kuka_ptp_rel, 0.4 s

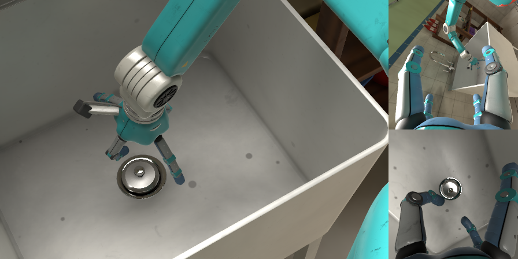R joints 68 68 -112 94 -114 36 -3, 433 -435 144, 18 -7 -98, -50 -87 -3, 45, tips 0 -29 111, 96 0 108, 0 30 111, -96 0 108. L joints 39 22 -7 99 109 -79 23, 436 66 531, -17 -98 -7, -94 18 -31, 126, tips 0 73 123, 73 0 123, 0 -73 123, -73 0 123. Torso joints 426. Camera 201 48 1056, 14 -49 -86, -97 -25 -1

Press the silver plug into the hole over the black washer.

R: PTP_REL {A1 -0.56, A2 4.77, A3 2.38, A4 9.75, A5 -15.51, A6 4.53, A7 12.83}
R: GRIP(44.9)
L: PTP_REL {A1 0.00, A2 0.00, A3 0.02, A4 -0.06, A5 0.03, A6 -0.03, A7 -0.04}
